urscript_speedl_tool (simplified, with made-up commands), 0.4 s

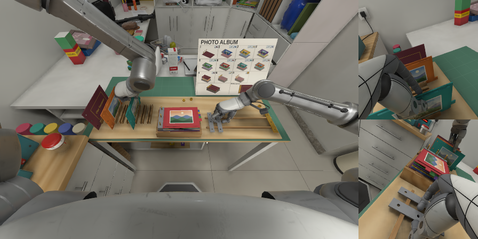R 206 517 343, -13 98 -12, -99 -13 2, 11, tips 17 31 122, 18 70 124, 7 47 80, -11 44 71. L -229 413 423, -3 93 37, 100 3 0, 5, tips 16 -36 134, 17 -66 135, 7 -47 80, -11 -43 71. Base. Head 0 55. Camera 540, 0 82 57, 100 0 0

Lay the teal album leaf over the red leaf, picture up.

right: speedl(in_tool([0.000, 0.000, 0.000, 0.00, 0.00, 0.00]), a=5)
right: rq_move(244)
right: set_thumb([0.001, 0.009, 0.002])
right: set_index([0.003, -0.012, 0.000])
right: set_middle([0.000, 0.000, 0.000])
right: set_ring([0.000, 0.000, 0.000])
left: speedl(in_tool([0.000, 0.000, 0.000, 0.00, 0.00, 0.00]), a=5)
left: rq_move(255)
left: set_thumb([0.002, -0.012, 0.000])
left: set_index([0.000, 0.011, 0.000])
left: set_middle([0.000, 0.000, 0.000])
left: set_ring([0.000, 0.000, 0.000])
set_base([0.000, 0.000, 0.000])
set_head([0.00, 0.00])
